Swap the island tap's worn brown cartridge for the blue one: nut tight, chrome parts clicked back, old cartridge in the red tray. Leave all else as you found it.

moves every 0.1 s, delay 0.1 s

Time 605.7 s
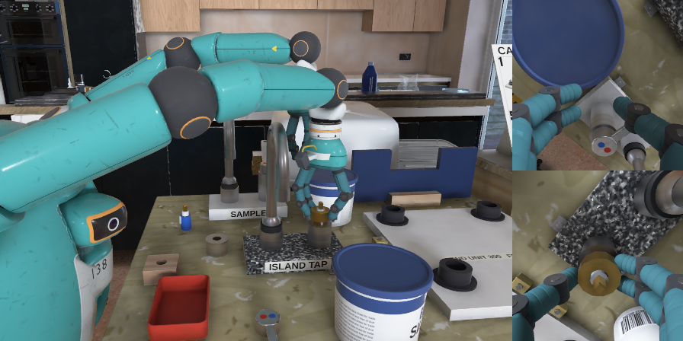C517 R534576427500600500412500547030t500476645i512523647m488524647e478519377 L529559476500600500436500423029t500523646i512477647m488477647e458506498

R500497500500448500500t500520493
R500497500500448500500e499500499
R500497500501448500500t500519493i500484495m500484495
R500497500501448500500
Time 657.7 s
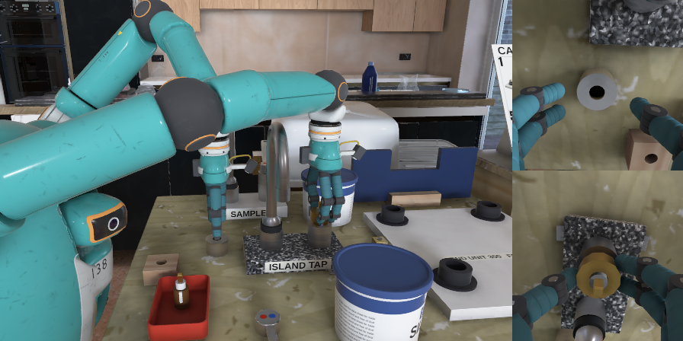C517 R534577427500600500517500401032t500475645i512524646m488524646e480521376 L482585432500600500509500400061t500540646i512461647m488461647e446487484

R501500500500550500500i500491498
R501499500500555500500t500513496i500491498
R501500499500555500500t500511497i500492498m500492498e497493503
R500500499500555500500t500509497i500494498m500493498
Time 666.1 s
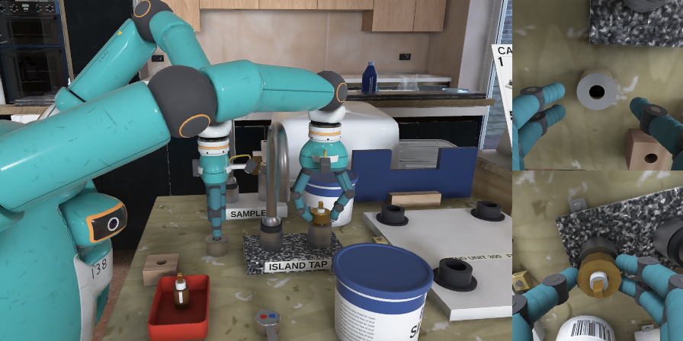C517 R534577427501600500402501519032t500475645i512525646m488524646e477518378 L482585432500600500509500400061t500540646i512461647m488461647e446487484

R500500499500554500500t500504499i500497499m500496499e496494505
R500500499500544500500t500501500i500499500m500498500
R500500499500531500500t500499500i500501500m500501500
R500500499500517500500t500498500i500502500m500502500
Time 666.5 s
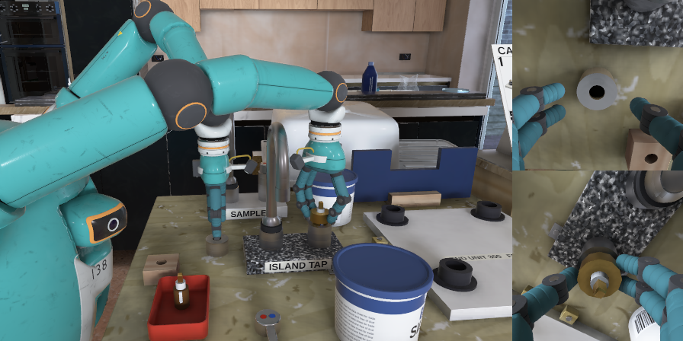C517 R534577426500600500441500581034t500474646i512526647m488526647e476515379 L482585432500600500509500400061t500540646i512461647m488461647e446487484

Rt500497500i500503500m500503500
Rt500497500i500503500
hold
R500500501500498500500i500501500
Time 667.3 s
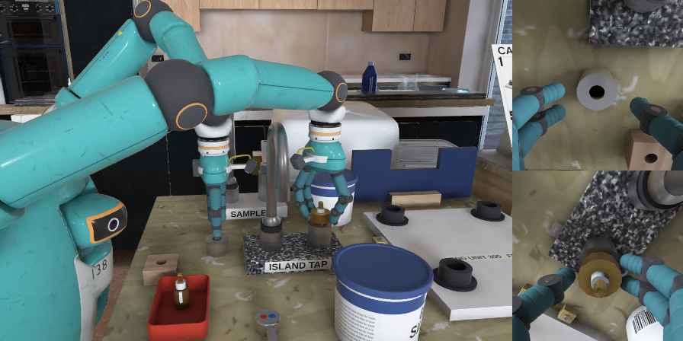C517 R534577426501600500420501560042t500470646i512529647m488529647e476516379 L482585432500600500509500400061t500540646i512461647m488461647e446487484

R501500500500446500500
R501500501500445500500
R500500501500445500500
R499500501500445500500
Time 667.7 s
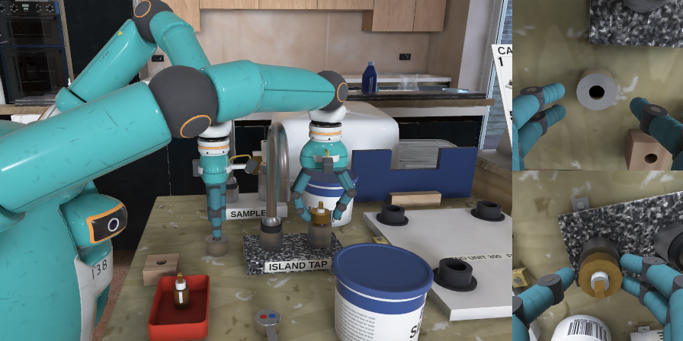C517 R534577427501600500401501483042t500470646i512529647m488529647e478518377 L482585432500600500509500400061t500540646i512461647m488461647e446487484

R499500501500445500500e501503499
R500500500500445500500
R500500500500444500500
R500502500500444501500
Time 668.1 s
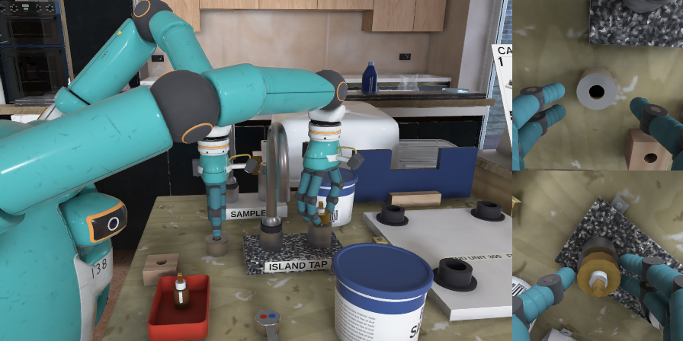C517 R534577427500600500446501416042t500470646i512529647m488529647e479520376 L482585432500600500509500400061t500540646i512461647m488461647e446487484

R500500500500445500500
R499500500500447500500t500504500i500496500m500495500
R499499500500456500500t500505500i500495500m500494500
R500500500500470500500t500505500i500495500m500494500
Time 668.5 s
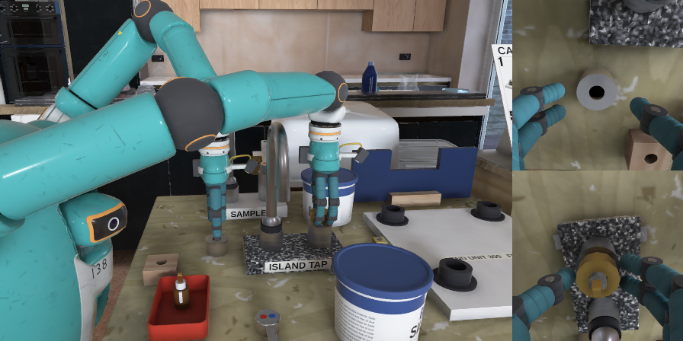C517 R534577427500600500519500402036t500472646i512526647m488526647e480522375 L482585432500600500509500400061t500540646i512461647m488461647e446487484

R500500500500494500500t500500499i500495500m500495500
R500500500500516500500t500506498i500496499m500495498
R501500500500534500500t500517495i500489497m500488496e498495502
R501500501500545500500t500525491i500484494m500482493
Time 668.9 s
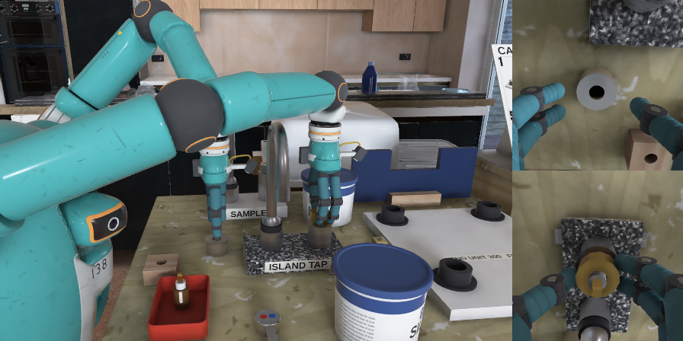C517 R534577427500600500503500400031t500474645i512523646m488523647e480521376 L482585432500600500509500400061t500540646i512461647m488461647e446487484

R501500500500550500500t500519493i500488496m500486495
R501500500500551500500t500517494
R501500499500551500500t500516495m500487496
R501500499500549499500t500516494m500486495
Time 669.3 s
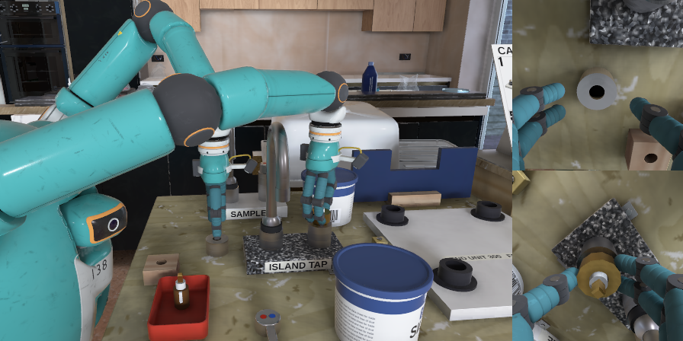C517 R534577427500600500441500419030t500476645i512523646m488523646e479520376 L482585432500600500509500400061t500540646i512461647m488461647e446487484

R501500499500540499500t500515495i500489497m500487496
R501500499500528500500t500517494i500488496m500486495
R501500499500515500500t500516495i500489497m500487496
hold
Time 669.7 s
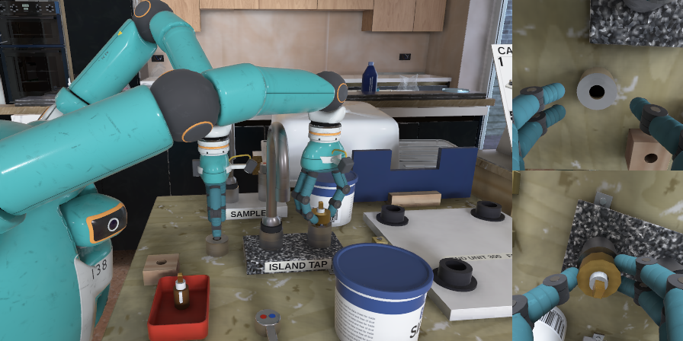C517 R534577427501600500408501460030t500476645i512523646m488523646e478519376 L482585432500600500509500400061t500540646i512461647m488461647e446487484

R500500500500501500500t500518494i500487496m500485495
Rt500520492i500485495m500483494
Rt500518493i500486495m500484495
R501500500500501500500t500514496i500490497m500488497
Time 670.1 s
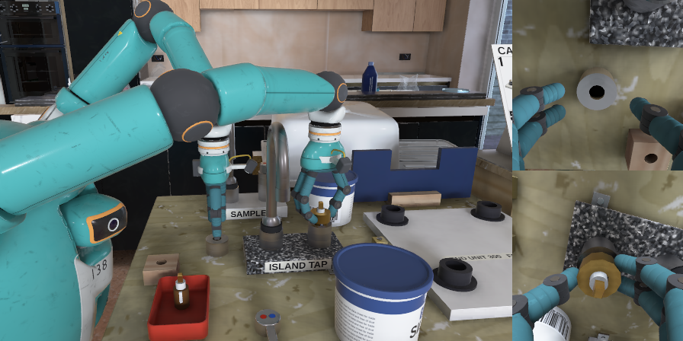C517 R534577427501600500408501461030t500476645i512523646m488523646e478519376 L482585432500600500509500400061t500540646i512461647m488461647e446487484

R501500499500510500500t500514495m500488496
R500500499500521500500t500515495i500488497m500486496e497497503
R500500499500533500500t500517494i500487496m500485495
R500500499500542500500t500520492i500485495m500483494
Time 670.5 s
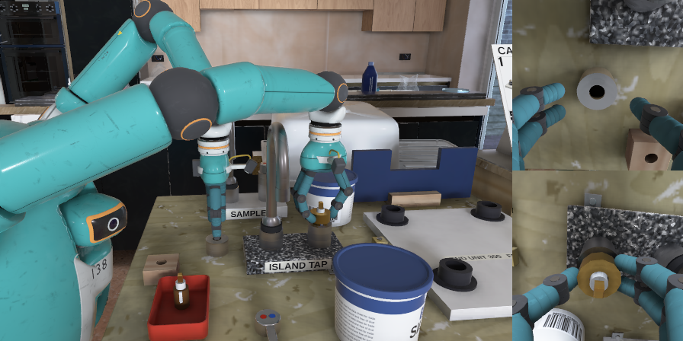C517 R534577427500600500400501490030t500476645i512523646m488523647e477518377 L482585432501600500509500400061t500540646i512461647m488461647e446486484

R500500499500547500500t500518493i500486495m500484495
R500500499499546500500t500516494i500488496m500486495
R500499499499538500500t500515495m500486496
R500499499500528500500t500514495i500489497m500487496
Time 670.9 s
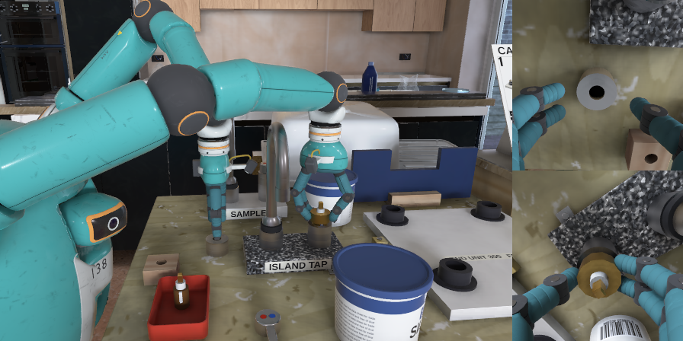C517 R534577427500600500415500552030t500476645i512523646m488523646e477517379 L482585432500600500509500400061t500540646i512461647m488461647e446487484

R501500499500515500500t500516494i500488496m500486495
Rt500515495i500489497m500487496
Rt500516494i500487496m500485495
Rt500519493i500485495m500483495
R500499500500501500500t500522491i500482494m500480493
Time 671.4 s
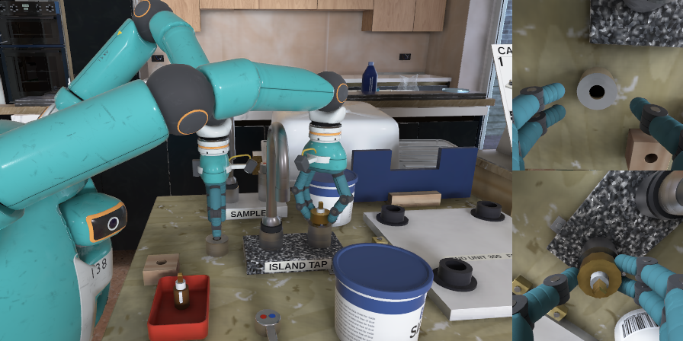C517 R534577426500600500422500563030t500476645i512524646m488523646e477517379 L482585432500600500509500400061t500540646i512461647m488461647e446487484

R500499499500509499500
R500499499500517499500t500519493i500484495m500482495
R500499499500520500500t500515495i500487496m500485496
R500499500500519500500t500518494i500485496m500484495
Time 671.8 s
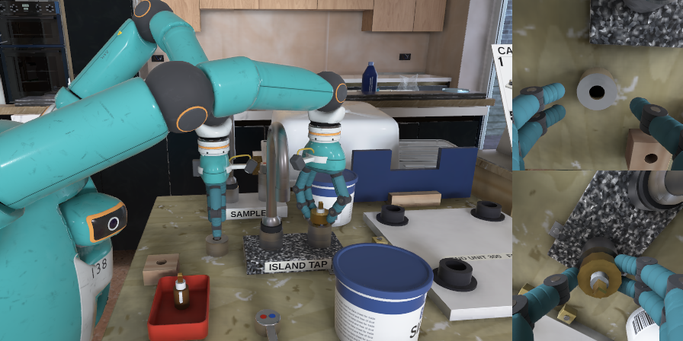C517 R534577426500600500437500578030t500476645i512523646m488523647e476516379 L482585432500600500509500400061t500540646i512461647m488461647e446487484

R500500500500512500500t500520492i500484494m500482493
Rt500521491i500483494m500481493
Rt500521492m500482494
hold
Rt500516494i500487496m500486496
Rt500505499i500496499m500495499
Rt500499500i500501500m500501500
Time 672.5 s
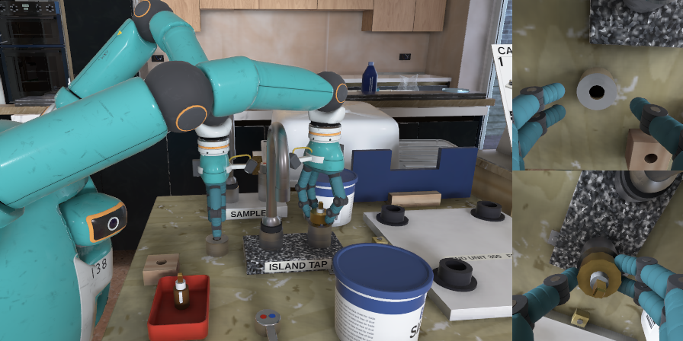C517 R534577426500600500446500584031t500475645i512524646m488524647e476516379 L482585432500600500509500400061t500540646i512461647m488461647e446487484

Rt500498500i500502500m500502500
Rt500497500i500503500m500503500
Rt500497500i500503500m500503500
R500500500i500503500
Rm500502500
R500500500500498500500t500498500
R500500500500490500500m500501500
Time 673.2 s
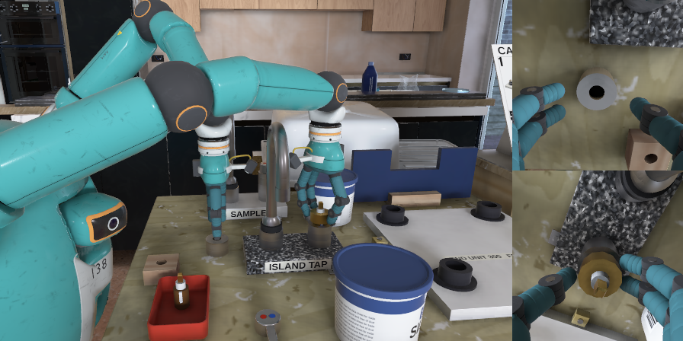C517 R534577426500600500445500584040t500471645i512529646m488528647e476516379 L482585432500600500509500400061t500540646i512461647m488461647e446487484

R500500500500480500500
R500500500500469500500m500501500e500499500
R500500500500459500500
R500499501500455500500
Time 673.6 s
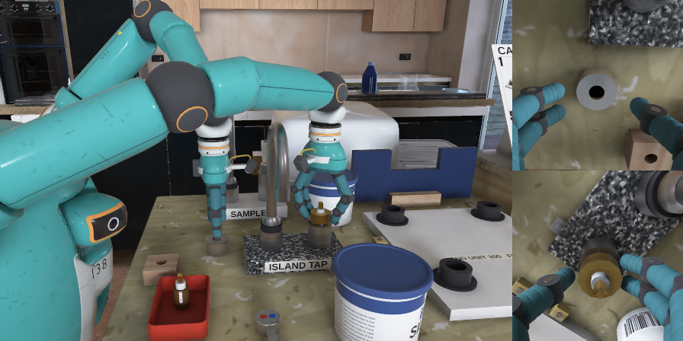C517 R534577426501600500414501551042t500470645i512529646m488529647e476516379 L482585432500600500509500400061t500540646i512461647m488461647e446487484

R501500500500454500500
R501500500500454500500
R500500500500454500500
R500500501500453500500
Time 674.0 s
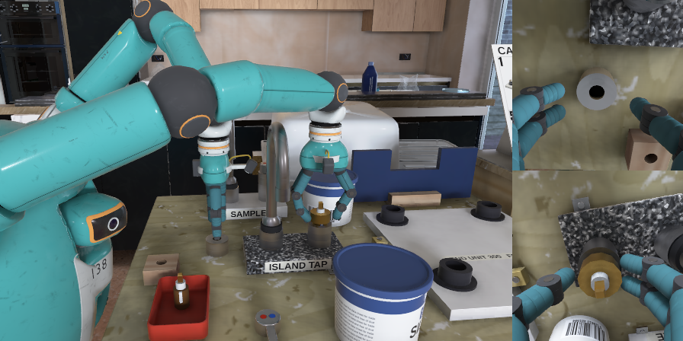C517 R534577427501600500400501493042t500470645i512529646m488529647e477518378 L482585432500600500509500400061t500540646i512461647m488461647e446487484

R500500501500453500500
R499500501500454500500
R499500500500456500500t500504500i500496500m500495500
R500500500500463500500
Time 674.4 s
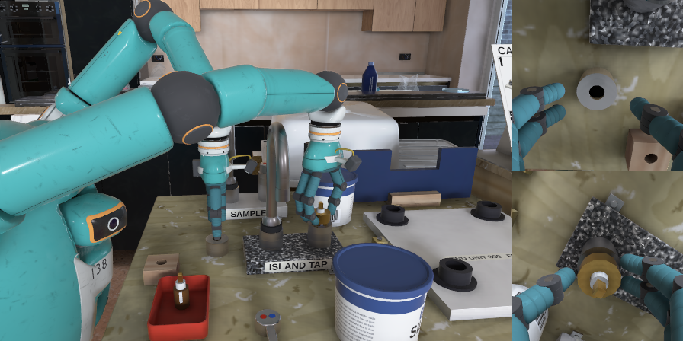C517 R534577427501600500434501425040t500471645i512528646m488529647e479520376 L482585432500600500509500400061t500540646i512461647m488461647e446487484

R500500500500475500500t500504500i500495500m500495500
R500500500500495500500t500504500i500496500m500495500
R500500500500513500500t500499500i500499500m500499500
R501500500500528500500t500512496i500491498m500490497
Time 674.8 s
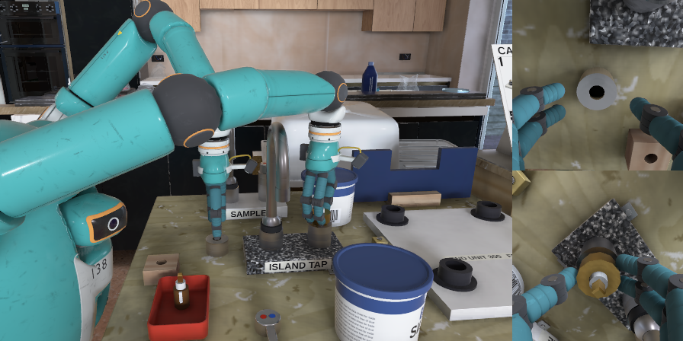C517 R534577427500600500443501418034t500473645i512525647m488525647e479520376 L482585432500600500509500400061t500540646i512461647m488461647e446487484

R501501500500537500500t500525490i500482494m500481493e497495504
R500500500500540500500t500531486i500477491m500475490
R500500500500539500500t500529487
R500499500500533500500i500479492
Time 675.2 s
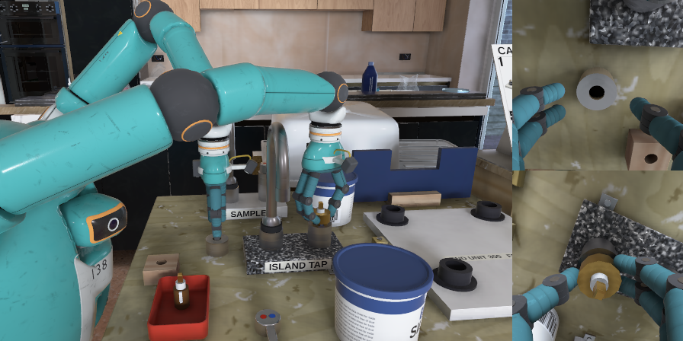C517 R534578426500600500408500461030t500476644i512522646m488524646e478519377 L482585432500600500509500400061t500540646i512461647m488461647e446487484

R500499501500524500500t500527488i500480493
R500499501500513500500m500476491
Rt500526489i500481493
hold
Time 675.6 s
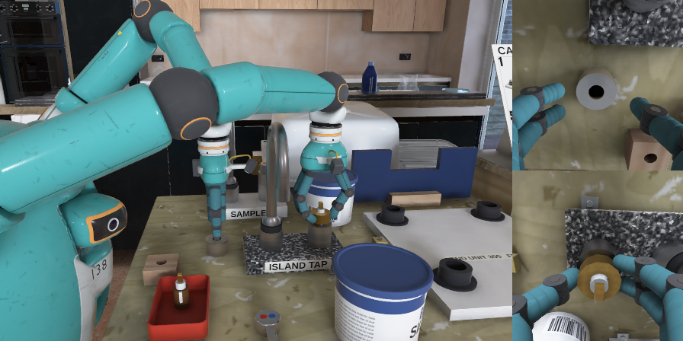C517 R534578426500600500402500482029t500476644i512522646m488524646e478518377 L482585432500600500509500400061t500540646i512461647m488461647e446487484

hold
Rt500514496i500490498m500488497 L500506500t500497500i500502500m500502500
Rt500501500i500499500m500499500 L500513500t500488498i500509499m500509499
Rt500499500i500501500m500501500 L499517501t500496499i500503499m500503499
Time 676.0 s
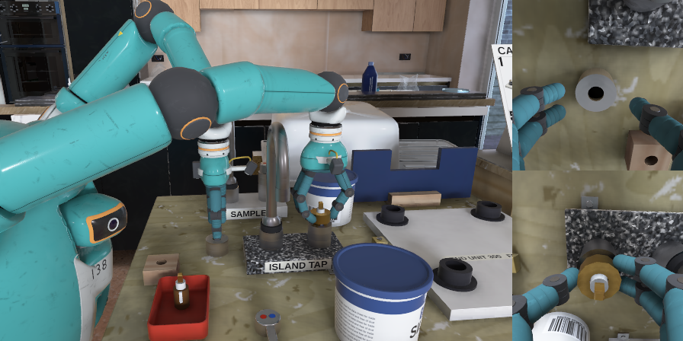C517 R534577426500600500402500482031t500475645i512523646m488525647e478518377 L482588432500600500509500400055t500536646i512464647m488464647e447488483

Rt500498500i500502500m500502500 L499518501t500487497i500511498m500511498
Rt500497500i500503500m500503500 L499517501t500504501i500498501m500498501
R500498501t500494500i500507500m500506500 L500513500t500498501i500502501m500502501
R500490500t500494500i500508499 L500508500t500496500i500503500m500503500
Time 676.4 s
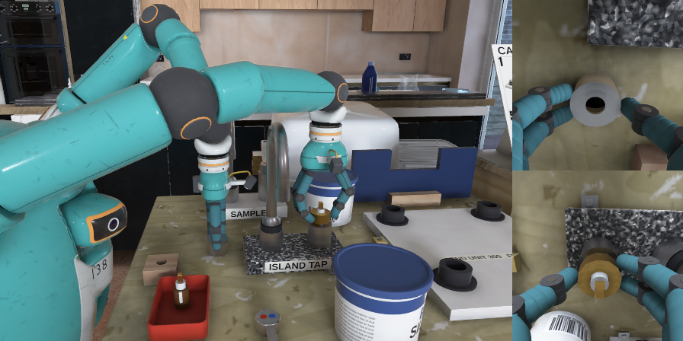C517 R534577427500600500402500483037t500472645i512526647m488528647e478518378 L481594432500600500509500400046t500531645i512468646m488468646e450490482

R500479500i500505500m500503500 Lt500480495i500515497m500515497
R500469499 Lt500498500i500503500m500503500
R501467495t500496501i500504501m500504500 Lt500492498i500507499m500507499
R504475483500501500500 Lt500479493i500517496m500517496
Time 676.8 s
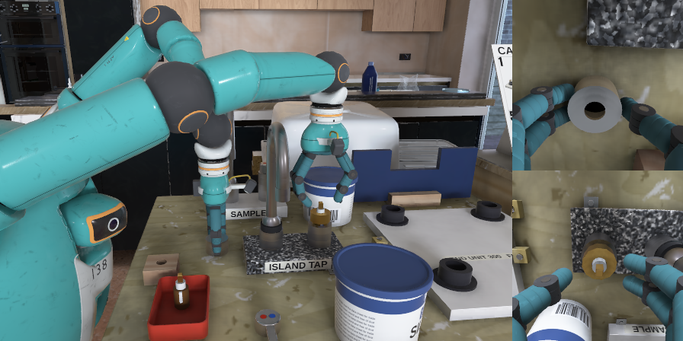C517 R534565426500600500402500483049t500467645i512533647m488533647e476516380 L481596432500600500509500400040t500528645i512471646m488471646e450490481

R507486470i500503500 Lt500467485i500526491m500526491
R510494457500501500500 Lt500470487i500524492m500524492
R511499448t500499500 L500498499i500524492m500525492
R509500443500501500500 L500489500t500472489i500523493m500524493
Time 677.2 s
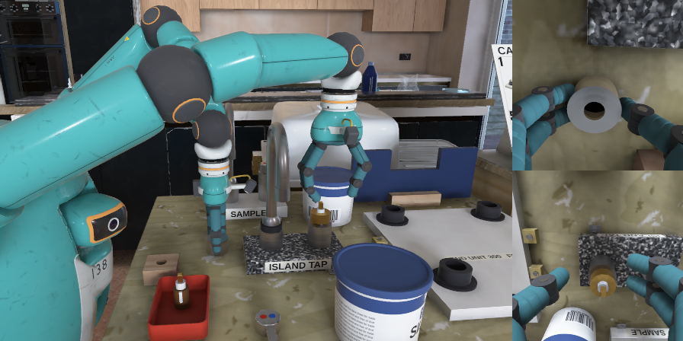C517 R538562409501600500401501484054t500464646i512535647m488535647e477510365 L481595432500600500509500400037t500526644i512472646m488472646e450490481

R504500443e496485453 L501478500t500473489m500523493e490492505
R489499447500502500500 L503465500t500474490i500522494e486489507
R472499454 L505455500t500475490m500522493e484488509
R458504463499501500500 L509448499i500521494m500521494e485489508
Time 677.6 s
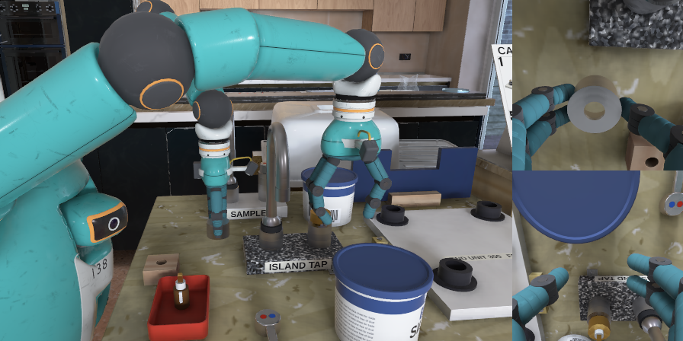C517 R534561386501600501401501486055t500464646i512536647m488535647e473501342 L483581432501600500509500400037t500526645i512472646m488472646e445486485

R452509473499501501500 L513444499t500475491e488491505
R454520480500501501500 L515442499e490492501
R459535483500501501500 L515443499e493493496
R468543486500501501500 L515443499e495494493
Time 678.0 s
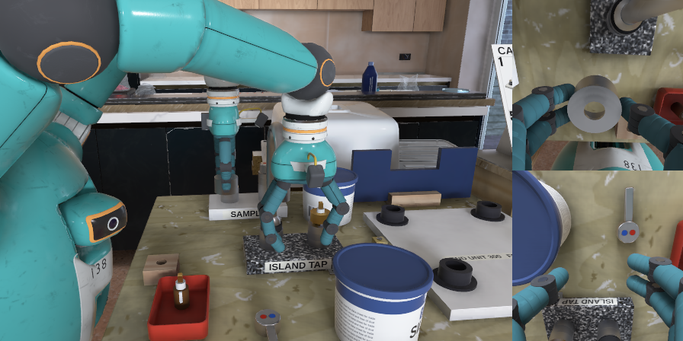C517 R514570376501600500401501488055t500464646i512536647m488536647e462496324 L489556431500600500509500400037t500526645i512472646m488472646e440482486

R476544490500501501500 L515444498e498496489
R484536493 L515445499t500476491i500520494m500520494e500496485
R489524496 L517447499e504498480
R495509498 L526454497e512503472
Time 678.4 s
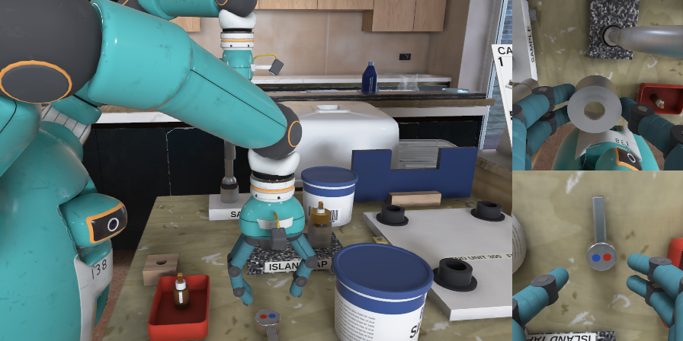C517 R507586372501600500401501489055t500464646i512536647m488536647e462498319 L495531431500600500509500400037t500526645i512472646m488472646e439480480

L537469496e524513464
R500502500 L543490496
L545506496
L542520497501500500500
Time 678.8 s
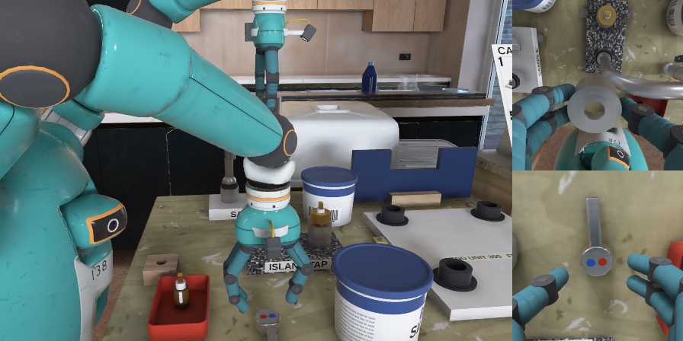C517 R506587372500600500401500489055t500464646i512536647m488536647e463499319 L512524429500600499509499400037t500526645i512472646m488472646e451489465

L535536497
L530548497
R500500500 L526553498
L523554498
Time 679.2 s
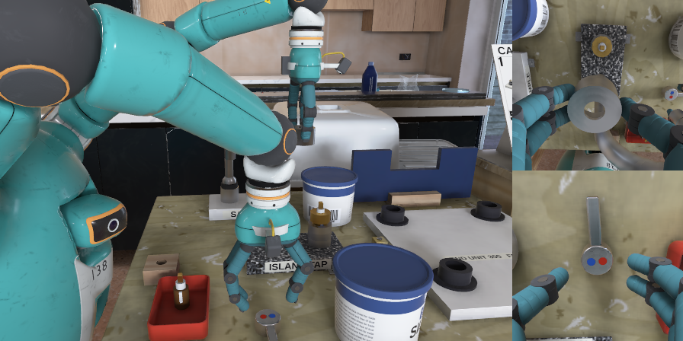C517 R506587372500600500401500489055t500464646i512536647m488536647e463499319 L525540428500600500508500400037t500526645i512472646m488472646e459500459

L520550498
L515543498e510519497
L509535498
L504527499
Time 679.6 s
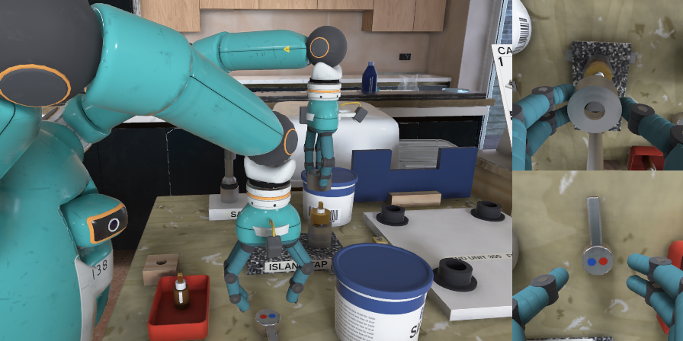C517 R506586372501600500401501489055t500464646i512536647m488536647e462498319 L533562427500600500508500400037t500526645i512472646m488472646e466511459

L501525500
L501517501
L501507501
L500501500
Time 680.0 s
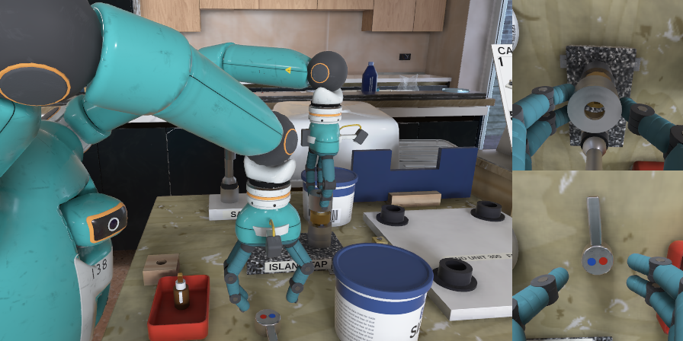C517 R506587372500600500401500489055t500464646i512536647m488536647e463499319 L533570427500600500508500400037t500526645i512472646m488472646e467512461

hold
hold
L500506499
L500512498
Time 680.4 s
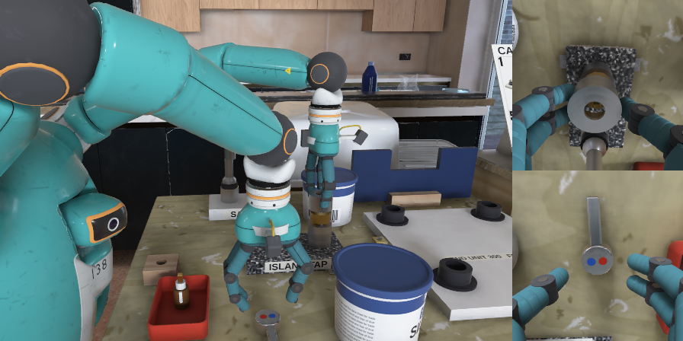C517 R506587372500600500401500489055t500464646i512536647m488536647e463499319 L533570427500600500508500400037t500526645i512472646m488472646e467512461

L500515499
L500515500
L500515500
L499514500
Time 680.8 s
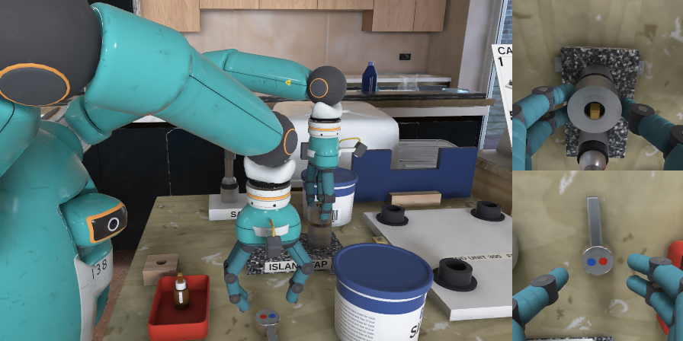C517 R506587372500600500401500489055t500464646i512536647m488536647e463499319 L533576426500600500508500400037t500526645i512472646m488472646e468514462

L499513500
L499516500
L499516499
Lt500474490
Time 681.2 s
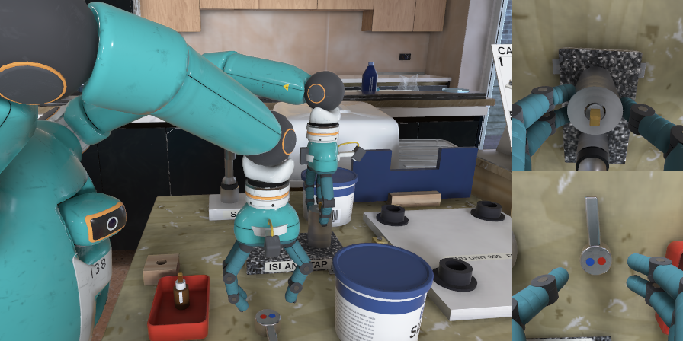C517 R506587372500600500401500489055t500464646i512536647m488536647e463499319 L533578426502600500509500400037t500526644i512472646m488472646e468514463

L499511500t500473489i500522494m500522494
L499505500t500472489i500523494m500523494
L499501500t500471488
L499498500
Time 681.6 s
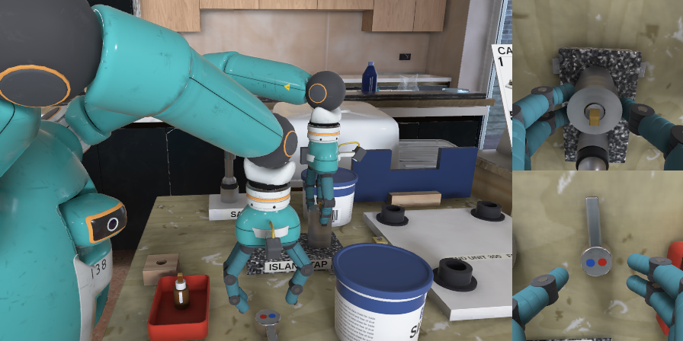C517 R506587372500600500401500489055t500464646i512536647m488536647e463499319 L533578426500600500508500400037t500526644i512472646m488472646e468514462

L499497500m500524493
hold
Lt500472489m500523493
hold
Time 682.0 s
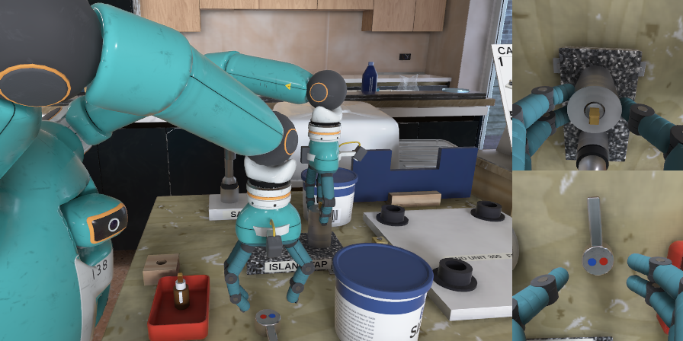C517 R506587372500600500401500489055t500464646i512536647m488536647e463499319 L533577426500600501508501400037t500526644i512472646m488472646e468514462

R500502500t500504500i500496500m500496500 Lt500479493i500517496m500517496
R500510500t500507499i500495500m500494499 Lt500493498i500506499m500506499
R500519500t500503500i500497500m500497500e508510500 Lt500501500i500499500m500499500
R500523500500499500500t500508498i500494499m500494499e511516497 L499499500500500500500t500502500i500498500m500498500
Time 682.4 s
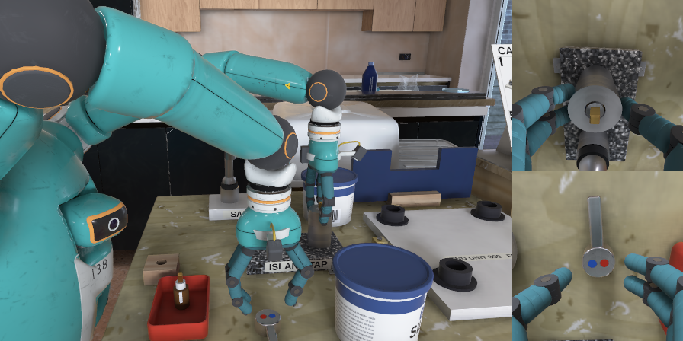C517 R506590372500600500401500489046t500468645i512532647m488531647e464501319 L533577426500600500508500400040t500528645i512471647m488471646e468514462

R500520500500499500500t500504500i500496500m500496500 Lt500502500i500497500m500497500
R500513500t500505500i500489500m500490500 Lt500503500i500496500m500496500
Rt500503501i500496500m500496500 L500498500t500506500i500494500m500495500
R500502500t500504500i500495500m500495500 L500490500i500496500m500497500
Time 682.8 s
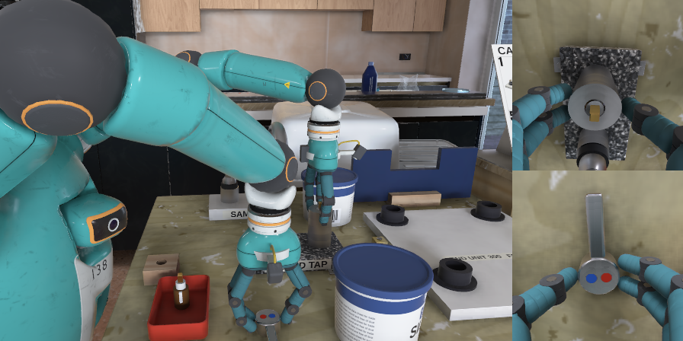C517 R506596372500600500401500488034t500473645i512525647m488524647e467504319 L533576426500600501508501400048t500532645i512466647m488467646e468514463

Rt500506499i500496499m500496499 L501480500t500504500i500498500m500498500
Rt500518494i500485496m500486496 L501471502
Rt500529486i500477491m500477491 L501469507e495492494
Rt500530486i500476491m500476491 L502476520
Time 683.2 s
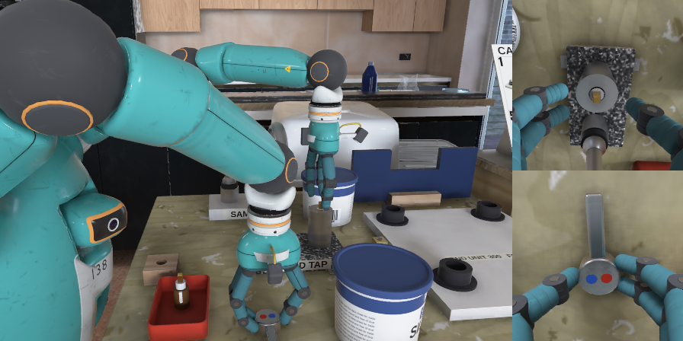C517 R506596372500600500401500488029t500476645i512523646m488523646e467504319 L533565428500600500508500400053t500535645i512465647m488465646e466511461

R500498500i500476491 L503487534
R500490501t500527488 L505496547
R500479501i500477492m500477492 L506497555
R499467500 L506497558
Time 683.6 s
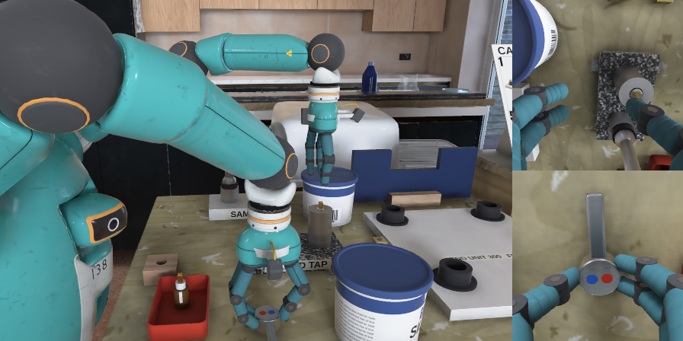C517 R506593372500600500401500488029t500477645i512523646m488523646e466503319 L535561443500600500508500400053t500536645i512465647m488465646e466509468

R497458499t500526489m500478492 L505497557
R495451498 L505497555
R492448498 L506498551
R490454497e482485495 L505498540
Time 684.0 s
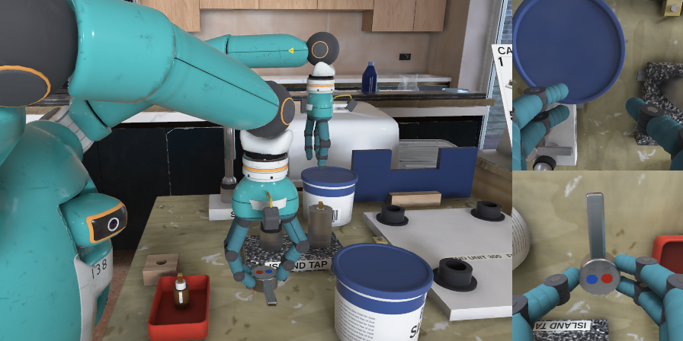C517 R505574371501600500401501488029t500477645i512523646m488523646e460498316 L537560468500600500508500400053t500536645i512465647m488465646e465510482

R487463496e483487495 L503499526
R482477493500501501500t500525489i500478492 L501499513
R480490491
R499497494
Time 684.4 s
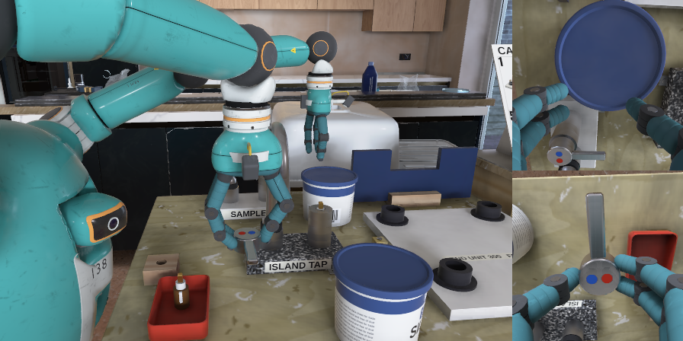C517 R497560369500600501401500489029t500477645i512523646m488523646e451493310 L538559478500600500508500400053t500536645i512465647m488465646e465512486

R524499500
R544501504
R553501506499501500500e527507528
R555501507e528508534
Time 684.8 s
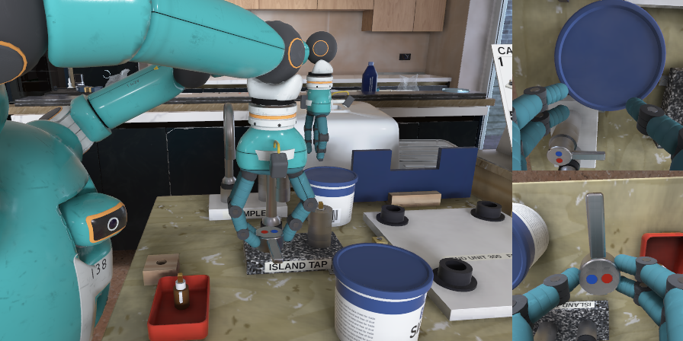C517 R513560370499600500401499490029t500477645i512523646m488523646e459496318 L538560478500600500508500400053t500536645i512465647m488465646e465512485

R553500512e529511538
R547500524e529514544
R537502537e527516549
R522499548e517511548
